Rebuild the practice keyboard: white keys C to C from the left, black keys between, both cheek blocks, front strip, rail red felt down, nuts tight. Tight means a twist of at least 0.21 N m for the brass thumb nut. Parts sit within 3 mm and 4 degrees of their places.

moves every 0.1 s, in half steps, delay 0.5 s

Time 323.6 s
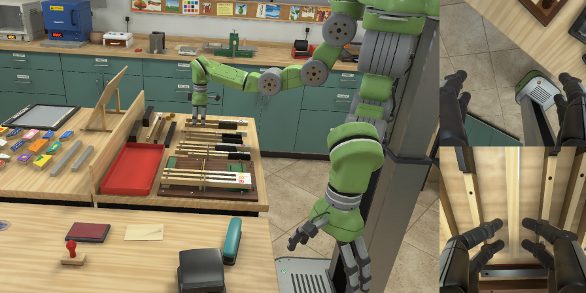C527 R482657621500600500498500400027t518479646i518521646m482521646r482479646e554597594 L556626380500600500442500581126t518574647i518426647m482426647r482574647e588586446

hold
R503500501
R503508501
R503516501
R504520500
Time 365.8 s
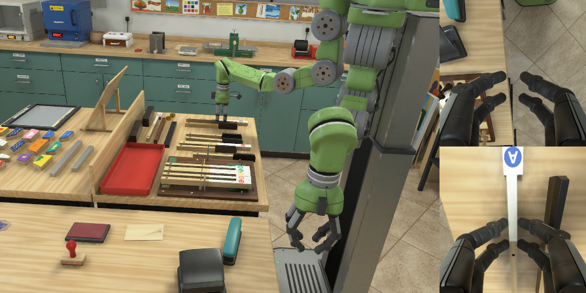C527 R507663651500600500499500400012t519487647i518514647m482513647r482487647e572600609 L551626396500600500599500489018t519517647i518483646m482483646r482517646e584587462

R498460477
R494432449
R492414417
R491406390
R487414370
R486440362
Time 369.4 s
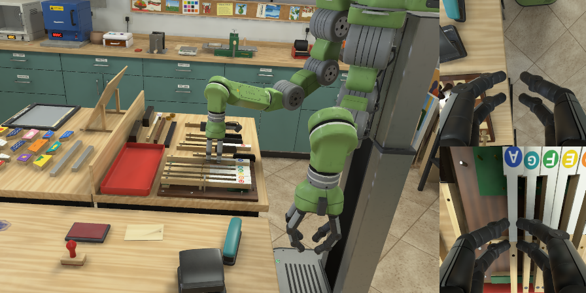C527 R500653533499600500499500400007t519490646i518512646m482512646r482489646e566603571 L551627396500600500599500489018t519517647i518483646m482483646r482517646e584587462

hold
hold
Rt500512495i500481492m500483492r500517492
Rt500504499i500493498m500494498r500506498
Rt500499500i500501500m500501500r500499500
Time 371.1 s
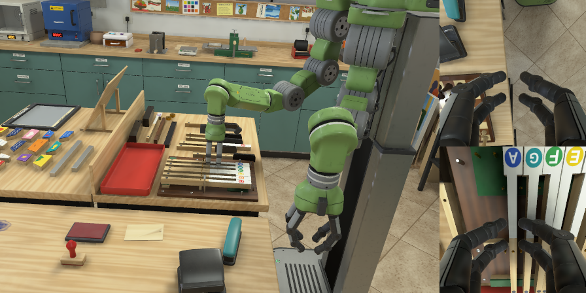C527 R500655533499600500499500400016t519484646i518516645m482516645r482484646e566604571 L551627396500600500599500489018t519517647i518483646m482483646r482517646e584587462

R503442501i500501500
R503460501t500499500
R501480502
hold
R501498502
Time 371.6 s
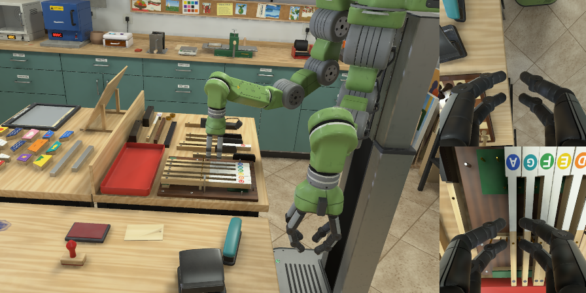C527 R500648533499600499499499400018t519483646i518517646m482516646r482483646e566601571 L551627396500600500599500489018t519517647i518483646m482483646r482517646e584587462

hold
B501499500
B507494500
B517486499
B529477499
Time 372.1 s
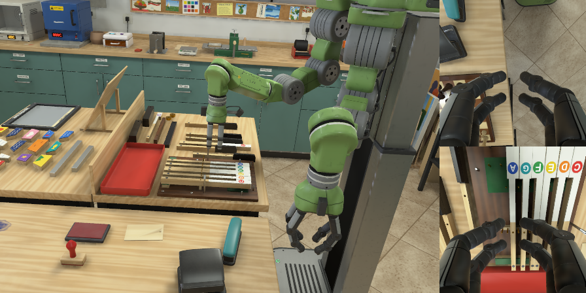C527 R500639533499600500499500400020t519482646i518518646m482517646r482483646e565597570 L551627396500600500599500489018t519517647i518483646m482483646r482517646e584587462

B538469499
B544464499
B545464498
B541467499
B533472499
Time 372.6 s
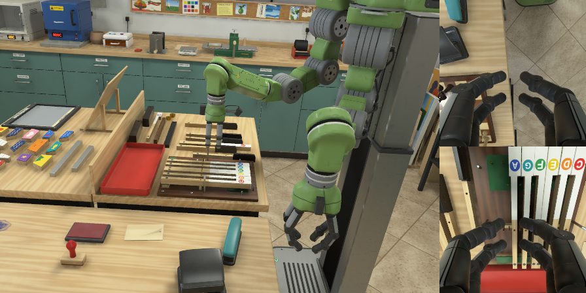C527 R498638535498600500499500400020t519482646i518518646m482517646r482483646e562597573 L549627398500600501599500489018t519517647i518483646m482483646r482517646e580587465

B523481500
B512491500
hold
hold
hold
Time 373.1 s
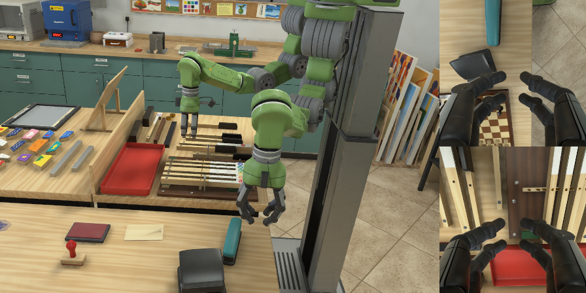C527 R474639555499600499498499400020t519482646i518518646m482517646r482483646e540597591 L524626418501600500599499488018t519517647i518483646m482483646r482517646e558587483

hold
hold
hold
hold
hold
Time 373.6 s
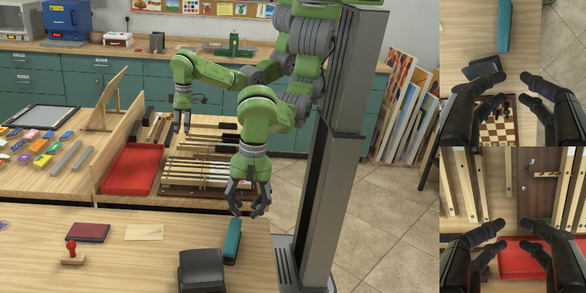C527 R469638559499600500498500400020t519482646i518518646m482517646r482483646e535597597 L520626422500600500599500488018t519517647i518483646m482483646r482517646e553587488

hold
hold
R493500516500490500500m500501500
R482500532500478500500t500503499i500494498m500494498r500506498
R466498556500460500500t500501500i500498500m500499500r500501500
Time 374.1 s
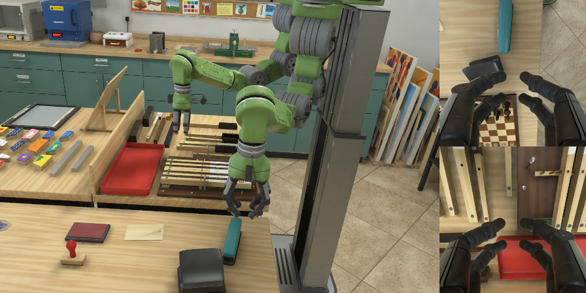C527 R468639560499600500498500400020t519482646i518518646m482517646r482483646e534597597 L519626423500600500599500488018t519517647i518483646m482483646r482517646e552587488

R451498579500444500500t500502500i500495499m500495499r500505499
R439498598500430500500t500508497i500488495m500488495r500513495
R432498607500422500500t500500501i500499500m500500501r500501500
R429502611500416500500i500504502m500504502r500495502
R429510611501416502500
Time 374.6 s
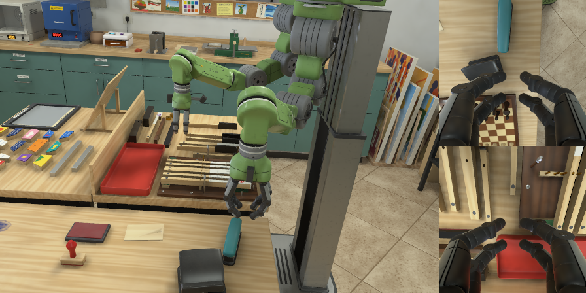C527 R467639562499600500506500400019t519483646i518517646m482517646r482483646e534596598 L519627422500600500599500488018t519517647i518483646m482483646r482517646e552587488

R432528612503418501500i500505502
R431548610503418501500
R435564604501424504500
R444570590500432504500
R461556566500450504500
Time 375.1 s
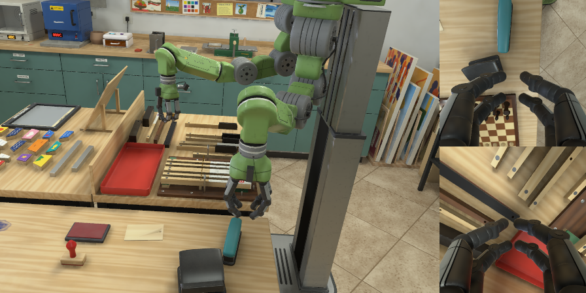C527 R451639587500600499565499424010t519486646i518511645m482512645r482489645e524590606 L519627422500600500599500488018t519517647i518483646m482483646r482517646e552587488

R475534542501470504500
R490514519501486504500
R500504504
hold
hold
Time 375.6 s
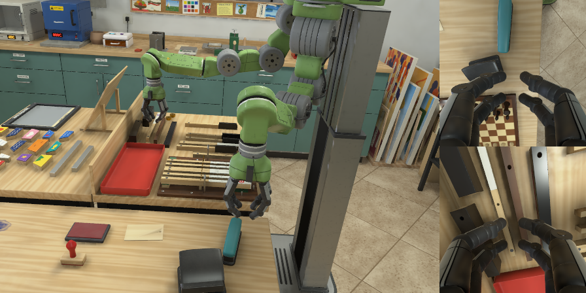C527 R433652615501600499599499484016t519484647i518516647m482516646r482484647e510586616 L519627422500600500599500488018t519517647i518483646m482483646r482517646e552587488

hold
hold
R500510500
R500518500
R503522501
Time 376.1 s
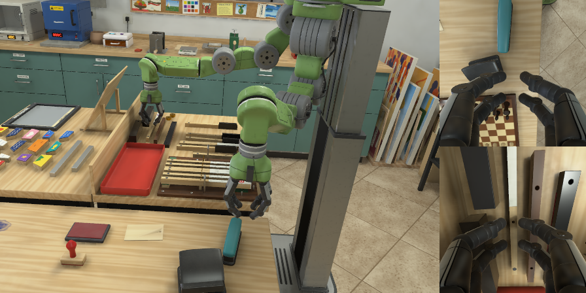C527 R430657620500600500600500499016t519484647i518516647m482516646r482484647e506585619 L519627422500600500599500488018t519517647i518483646m482483646r482517646e552587488

R503518501
R501512502
R501504502
R503502501
R501504502
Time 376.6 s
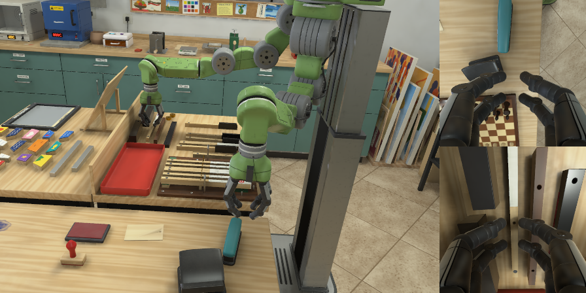C527 R429659620500600500600500499016t519484647i518516647m482516646r482484647e506586618 L519627422500600500599500488018t519517647i518483646m482483646r482517646e552587488

R501504502
R501504502t500503500i500497500m500498500r500503500
Rt500505500i500495500m500495500r500505500
Rt500505500i500495500r500505500
Rt500505500i500494500m500495500r500505500
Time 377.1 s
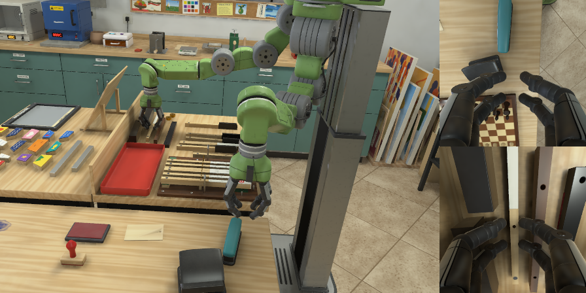C527 R429662620500600500600500498017t519484647i518516647m482516646r482484647e506586618 L519627422500600500599500488018t519517647i518483646m482483646r482517646e552587488

Rt500503499i500495498m500495498r500505498
Rt500509495i500485493m500486493r500514493
Rt500515492i500477488m500478489r500522489
Rt500517491i500475487m500476488r500524487
hold
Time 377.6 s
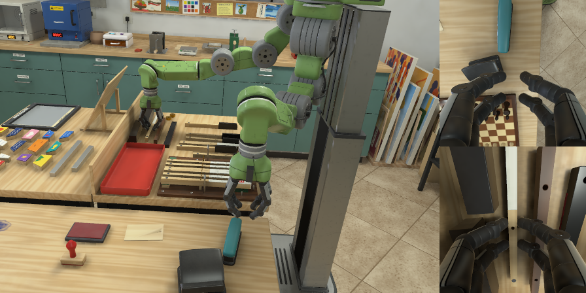C527 R429663620500600500600500499010t519488647i518514647m482513647r482487647e505586618 L519627422500600500599500488018t519517647i518483646m482483646r482517646e552587488

Ri500476488r500523488
hold
hold
R506482498500502500500
R510462492500506500500
R522436474500516500500
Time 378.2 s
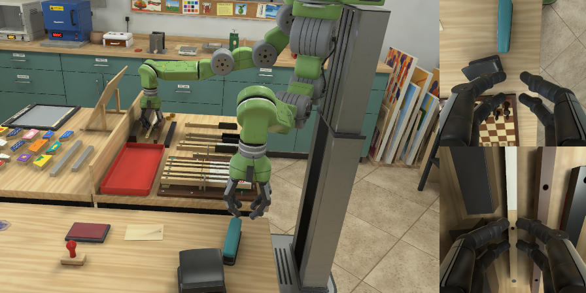C527 R429664620500600500600500498007t519489646i518512646m482512646r482489646e505586618 L519627422500600500599500488018t519517647i518483646m482483646r482517646e552587488

R540416453500528500500
R561406425500542500500
R575414405499554498500
R581440394499560496500e553498460 Le497502499
R583466391499562496500
R583486391500562496500
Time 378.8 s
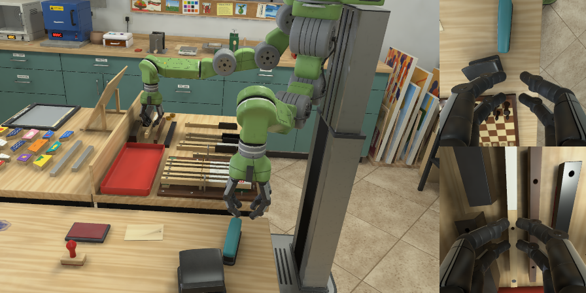C527 R431656617500600500600500493007t519489646i518512646m482511646r482489646e508587617 L519627422500600500599500488018t519517647i518483646m482483646r482517646e552587488

R583498391499562496500
R581500394499562498500
R583500393499562498500
R584500391499562498500
R584502391497562499500
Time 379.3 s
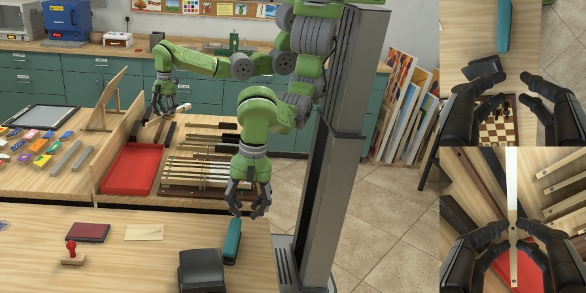C527 R449638592498600500585501448007t519489646i518512646m482511646r482489646e525588608 L519627422500600500599500488018t519517647i518483646m482483646r482517646e552587488

R580510396497560499500
R575522405497554497500
R559542426499542496500
R541558450499530498500
R522552474498516501500
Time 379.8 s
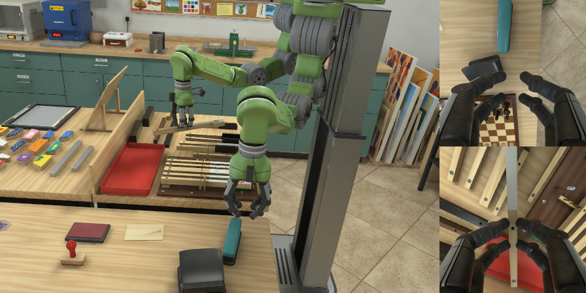C527 R470637563499600501544501410007t519489646i518512646m482511646r482489646e536595599 L519627422500600500599500488018t519517647i518483646m482483646r482517646e552587488

R510536492
R503516501
hold
hold
hold
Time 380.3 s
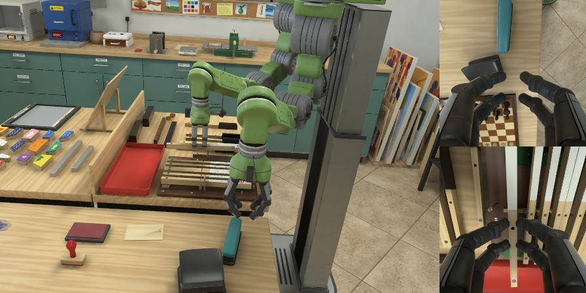C527 R487646541500600501502501400007t519489646i518512646m482511646r482489646e542602591 L519627422500600500599500488018t519517647i518483646m482483646r482517646e552587488

R503500501498502501500
R501502502
R501504502
R501506502
R503506501
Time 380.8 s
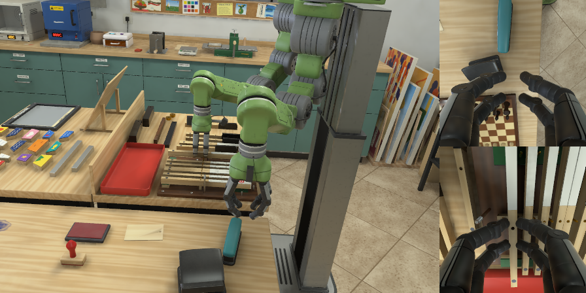C527 R488651540500600500499500400007t519489646i518512646m482511646r482489646e543605591 L519627422500600500599500488018t519517647i518483646m482483646r482517646e552587488

R503506501
R503506501
R503506501
R503504501
hold
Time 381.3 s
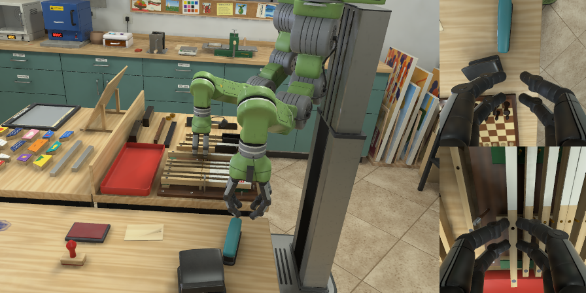C527 R487652540500600499498499400007t519489646i518512646m482511646r482489646e543606592 L519627422500600500599500488018t519517647i518483646m482483646r482517646e552587488

hold
hold
Rt500508497i500487495m500488495r500512495
Rt500499500i500499500m500499500r500501500
Ri500501500m500501500r500499500
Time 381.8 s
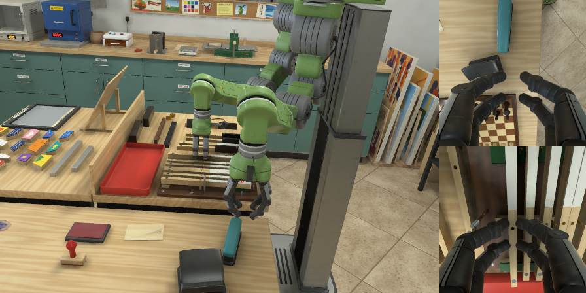C527 R488654540500600499498499400007t519489646i518512646m482511646r482489646e543606592 L519627422500600500599500488018t519517647i518483646m482483646r482517646e552587488

Rt500499500i500502500m500501500r500499500
Rt500499499i500502499m500502499r500498499
Rt500498499i500502499m500502499r500498499
Rt500497500i500502500m500503500r500497500
Ri500503500
R501496502
R501490502t500499500
R501482504m500501500r500499500
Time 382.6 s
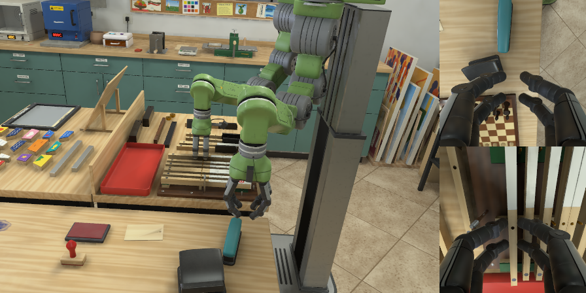C527 R488654539500600499498499400012t519487646i518514647m482514646r482486646e543607592 L519627422500600500599500488018t519517647i518483646m482483646r482517646e552587488

R501472504t500499500
R503458514t500495500i500505500m500505500r500494500
R501442532m500505500r500495500
R501448559
R501470592502500499500
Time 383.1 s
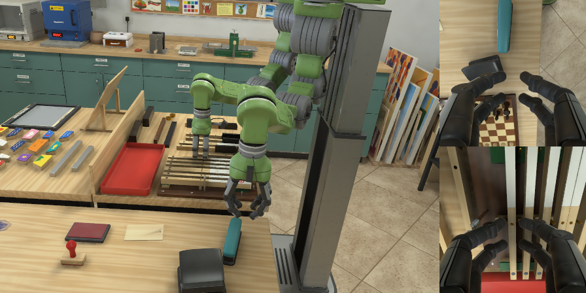C527 R488653539500600499498499400017t519484646i518517646m482516646r482484646e543606592 L519627422500600500599500488018t519517647i518483646m482483646r482517646e552587488

R501502615
R500530629
R499554627502502499500
R499568616
R502564594
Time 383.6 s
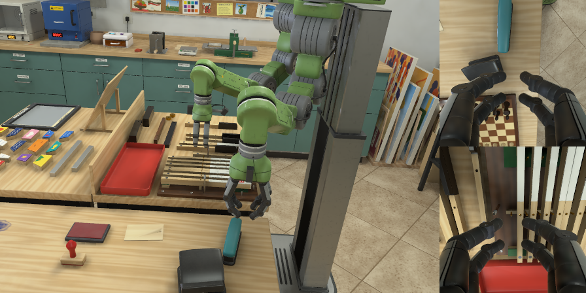C527 R488642546499600499499499400027t519479646i518521646m482521646r482479646e544603595 L519627422500600500599500488018t519517647i518483646m482483646r482517646e552587488

R503546563
R503526535
R502512516
hold
hold
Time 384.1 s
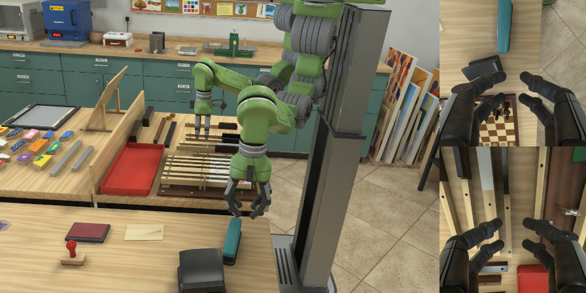C527 R487650577500600499498499400028t519478646i518522646m482522646r482478646e555608610 L519626423500600500599500488018t519517647i518483646m482483646r482517646e552587488

hold
R503510501
R501520502502500499500
R501522502
R501516502
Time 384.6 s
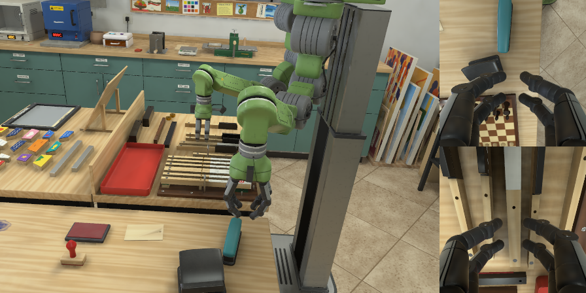C527 R487657586500600500498500400028t519478646i518522646m482522646r482478646e558611612 L519627422500600500599500488018t519517647i518483646m482483646r482517646e552587488

R503510503
R501506504
R501504504
R503504503
R503504503
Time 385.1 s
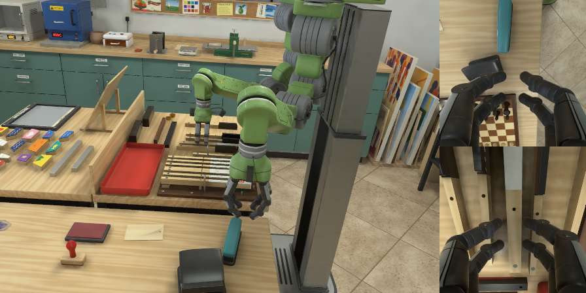C527 R487661586501600501498501400028t519478646i518522646m482522646r482478646e558612612 L519627422500600500599500488018t519517647i518483646m482483646r482517646e552587488

R501504504t500502500i500498500r500502500
Rt500504500i500496500r500505500
Rm500501500
Rt500504500i500501500r500505500
Rt500504500r500505500
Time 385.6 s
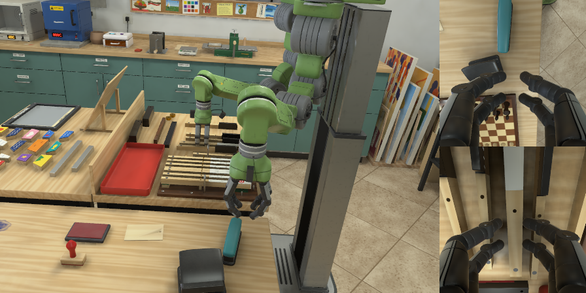C527 R488663586500600501498501400028t519478646i518522646m482522646r482478646e558613613 L519627422500600500599500488018t519517647i518483646m482483646r482517646e552587488

R503500501r500500501
Rt500504500r500499500
Rt499500500i500499500m500499500r500502499
Rt500506498i500489497m500490498r500512496
Rt500512495i500480493m500481494r500521492
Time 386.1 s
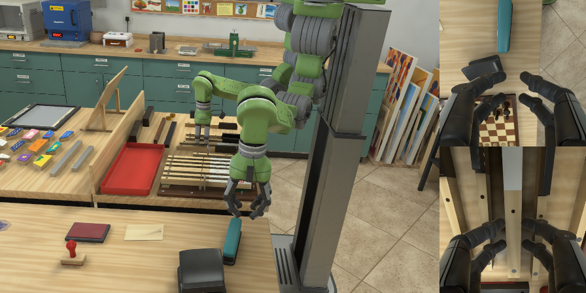C527 R487663586500600501498501400022t519483646i518521646m482522646r482483647e559613613 L519627422500600500599500488018t519517647i518483646m482483646r482517646e552587488

Rt500516493i500475490m500476491r500524489
Rt500515493
Ri500477490
Rm500478491
hold
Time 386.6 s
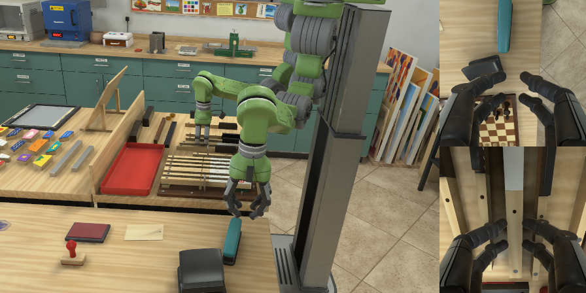C527 R487663586500600501498501400019t518486646i518520646m482520646r482486646e559613613 L519627422500600500599500488018t519517647i518483646m482483646r482517646e552587488

R501496502
R501482497
R500462489
R496434463
R491410433
R487404398
R484414373
R485450371
R488488385498500501500
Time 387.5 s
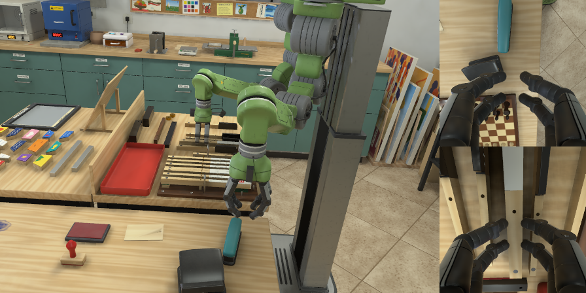C527 R487660585500600501498501400017t518487646i518519646m482520646r482487646e558612612 L519627422500600500599500488018t519517647i518483646m482483646r482517646e552587488

R492528417
R496554450
R500554478
R500536496
R501518504
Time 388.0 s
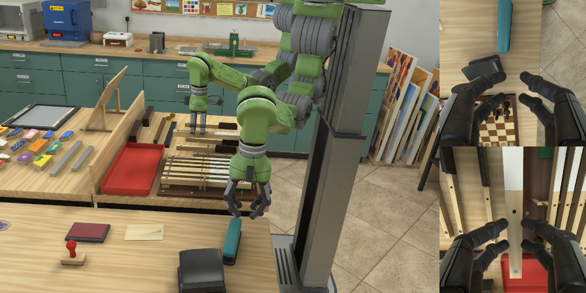C527 R483640558500600501498501400017t518487646i518519646m482520646r482487646e544601599 L519627422500600500599500488018t519517647i518483646m482483646r482517646e552587488

R501506504
hold
R501500502498500501500
hold
hold
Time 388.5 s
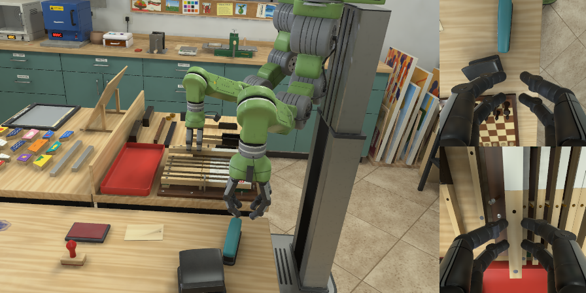C527 R482649545500600501498501400017t518487646i518519646m482520646r482487646e540606592 L519627422500600500599500488018t519517647i518483646m482483646r482517646e552587488

R503498503
hold
R501500504
R501504504
R501506502
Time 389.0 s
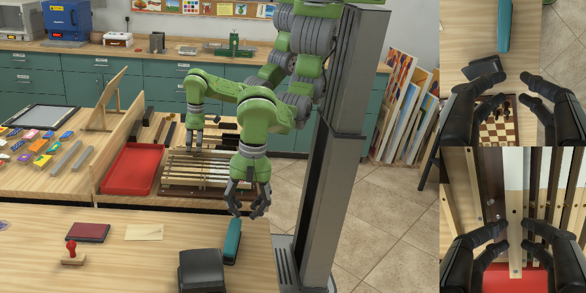C527 R481651545500600500498500400017t518487646i518519646m482520646r482487646e540606593 L519627422500600500599500488018t519517647i518483646m482483646r482517646e552587488

R503508501
R503508501
R503506501
R501506502
hold
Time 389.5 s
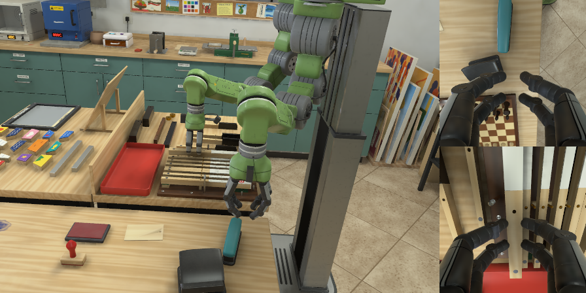C527 R482652545500600500498500400017t518487646i518519646m482520646r482487646e540607593 L519627422500600500599500488018t519517647i518483646m482483646r482517646e552587488

hold
hold
Rt500507497i500488496m500488496r500512495
Rt500499500i500499500m500499500r500501500
Ri500501500m500501500r500499500
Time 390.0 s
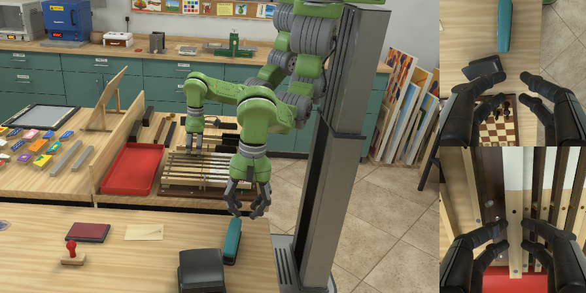C527 R481654545500600500498500400017t518487646i518519646m482520646r482487646e540608593 L519627422500600500599500488018t519517647i518483646m482483646r482517646e552587488

Rt500499500i500502500m500502500r500499500
Rt500499500i500502500m500502500r500499500
Rt500498500i500503500m500502500r500498500
Rt500495500i500503500m500503500r500494500
Rt500495500i500501500m500501500r500494500
Rt500496500m500499500r500495500
Ri500499500
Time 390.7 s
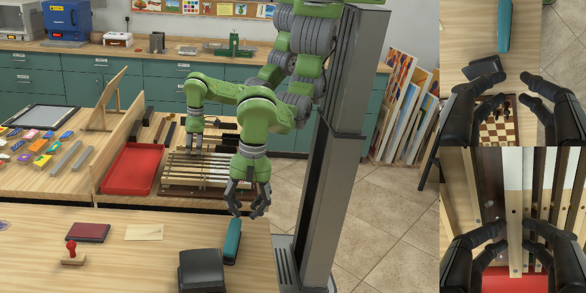C527 R481654545500600500498500400021t518484646i518521646m482521646r482485647e540608593 L519627422500600500599500488018t519517647i518483646m482483646r482517646e552587488

R503496503t500499500
R503490503t500499500
R503482501
R501474502
R501460502
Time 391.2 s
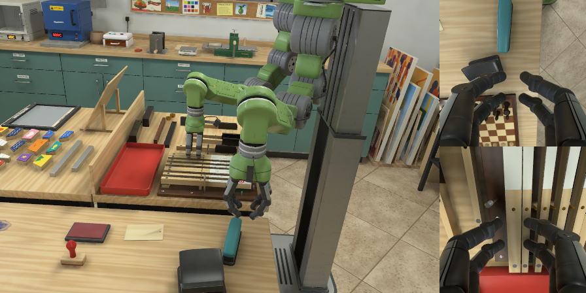C527 R481654545500600500498500400029t518479646i518524646m482524646r482479647e540608593 L519627422500600500599500488018t519517647i518483646m482483646r482517646e552587488

R501440502
R503436501
R503450501
R501470502
R501486502
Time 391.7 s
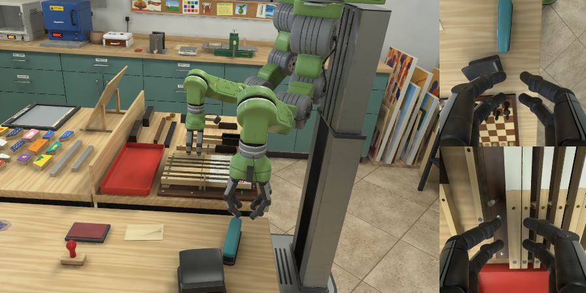C527 R482651545500600500498500400030t518478646i518523646m482522646r482478647e540607593 L519627422500600500599500488018t519517647i518483646m482483646r482517646e552587488

Re500486500 Le499502498
hold
hold
hold
B497502500
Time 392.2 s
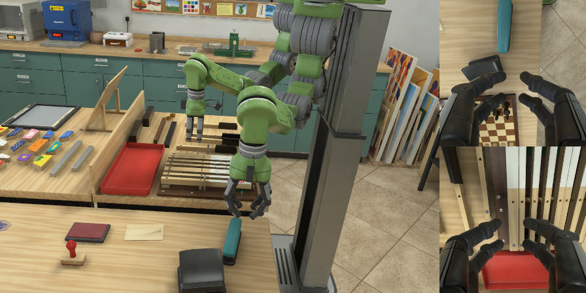C527 R482638545499600500498500400030t518478646i518523646m482522646r482478647e539601592 L519627422500600500599500488018t519517647i518483646m482483646r482517646e552587488

B489506500
B476513500
B464520500
B455526500
B449530500
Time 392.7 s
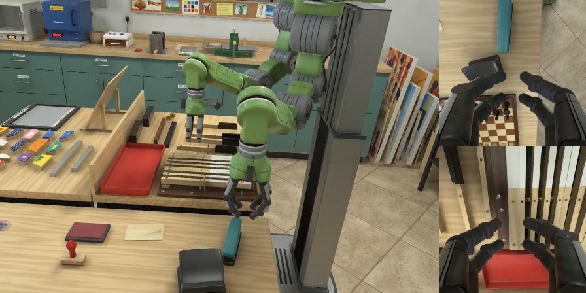C527 R482638545500600500498500400030t518478646i518523646m482522646r482478647e539599592 L519627422500600500599500488018t519517647i518483646m482483646r482517646e552588488

B446531500
B447530500
B452528500
B459524500
B469518500
